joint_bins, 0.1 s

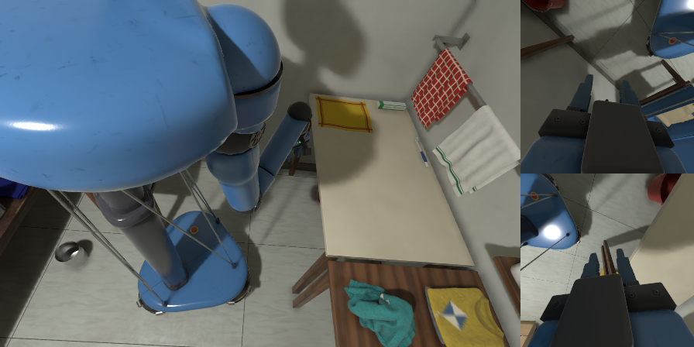R joints -19 5 111 -3 -111 -64, 454 -95 451, 11 -2 -99, 99 -13 11, 34. L joints -14 3 111 -5 -106 -84, 464 137 436, 15 5 -99, -98 13 -14, 50. Torso joints 758. Base. Camera -99 -473 1215, 42 40 -81, 78 -62 10

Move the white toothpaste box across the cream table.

128 128 129 128 128 128 92 128 128 129 128 128 128 137 128 142 130 122
